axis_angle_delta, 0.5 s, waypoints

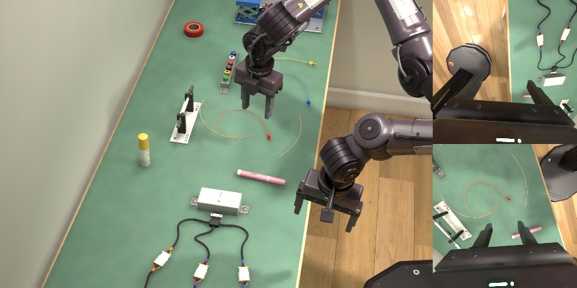R 360 -482 131, 0 0 -100, -37 93 0, 56. L 476 -87 173, -7 -18 -98, 58 -81 10, 100. Camera 1205 608 1305, -40 -61 -69, -83 55 0

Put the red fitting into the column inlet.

right position: -1.5 -0.3 -1.7; rotation: 0.01 0.00 1.00 13.9; gripper: 3.9
left position: -2.9 -3.6 0.4; rotation: -0.21 0.34 0.92 21.9; gripper: 9.6
